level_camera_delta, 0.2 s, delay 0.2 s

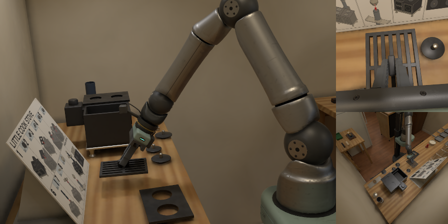R -166 521 1180, -57 82 -6, -11 0 99, 12. Base. Camera 606, -2 30 95, 100 5 0

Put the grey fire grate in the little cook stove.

R477422540500498501488
